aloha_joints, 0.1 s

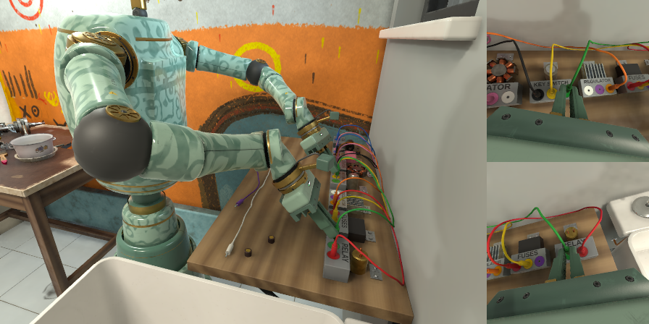R joints 73 60 -90 112 49 -75 103, 547 -321 77, 65 -15 -74, -22 -98 0, 9. L joints 84 15 -101 81 58 -53 72, 612 -15 74, 58 -32 -75, -48 -88 0, 9. Torso joints 353. Base. Camera 415 -810 433, -9 91 -40, 100 10 0
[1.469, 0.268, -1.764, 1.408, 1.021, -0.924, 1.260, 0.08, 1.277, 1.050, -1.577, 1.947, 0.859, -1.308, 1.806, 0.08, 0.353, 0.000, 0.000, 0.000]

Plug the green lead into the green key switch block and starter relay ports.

[1.463, 0.268, -1.764, 1.409, 1.002, -0.923, 1.268, 0.00, 1.275, 1.046, -1.577, 1.945, 0.855, -1.310, 1.810, 0.00, 0.353, 0.000, 0.000, 0.000]
